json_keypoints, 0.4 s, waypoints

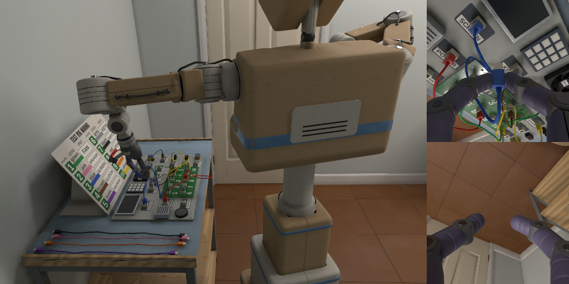R 322 -253 231, 17 4 -98, -26 97 0, 26, tips 0 -21 146, 0 21 147. L 244 517 128, 13 -16 -98, 76 65 0, 5, tips 0 12 145, 0 -10 145. Base. Camera -842 430 772, 88 -16 -45, -20 -98 -5
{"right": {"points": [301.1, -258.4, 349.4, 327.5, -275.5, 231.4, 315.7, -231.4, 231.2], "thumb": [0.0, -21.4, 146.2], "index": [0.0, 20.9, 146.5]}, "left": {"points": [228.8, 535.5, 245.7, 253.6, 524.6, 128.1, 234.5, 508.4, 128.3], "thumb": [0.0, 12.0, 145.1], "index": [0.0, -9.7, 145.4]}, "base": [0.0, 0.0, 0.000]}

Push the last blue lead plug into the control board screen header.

{"right": {"points": [300.9, -258.4, 349.4, 327.4, -275.6, 231.4, 315.5, -231.3, 231.2], "thumb": [0.0, -22.0, 146.2], "index": [0.0, 21.8, 146.6]}, "left": {"points": [272.7, 515.2, 236.8, 295.2, 469.4, 127.7, 275.9, 464.2, 127.8], "thumb": [0.0, -13.2, 131.0], "index": [0.0, 27.3, 120.4]}}
